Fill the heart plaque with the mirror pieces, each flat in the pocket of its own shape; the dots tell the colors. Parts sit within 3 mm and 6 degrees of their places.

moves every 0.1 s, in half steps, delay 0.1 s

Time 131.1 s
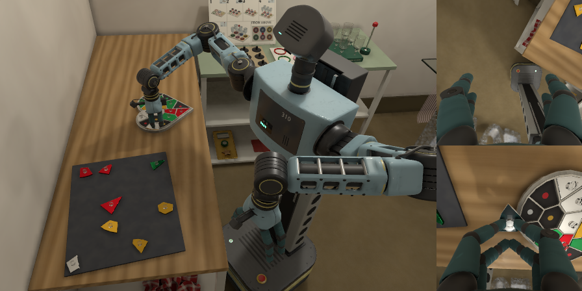C545 R442734520507600501477501597008t519489630i519514630m481506628r481494628e496657564 L530680356500600500441500581112t519566631i519434631m481434631r481566631e607619354

R492520538502484502500
R497516516
R502510504
R502506500
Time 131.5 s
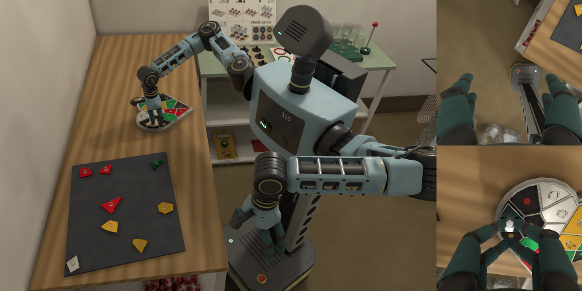C545 R439739529506600502465500594008t519489630i519514630m481506628r481494628e497656565 L530680356500600500441500581112t519566631i519434631m481434631r481566631e607619354

hold
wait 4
R502498498
R504496498
hold
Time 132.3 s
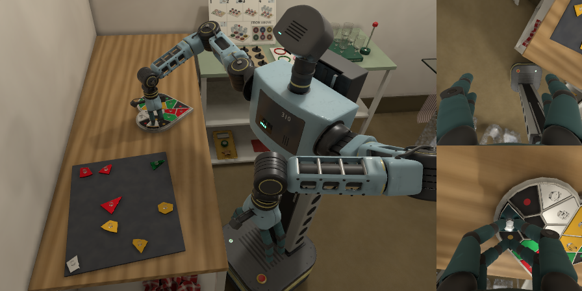C545 R439739529506600502465500594008t519489630i519514630m481506628r481494628e497656565 L530680356500600500441500581112t519566631i519434631m481434631r481566631e607619354

hold
hold
R502504498500498500500
R500508498
R500512500500498500500
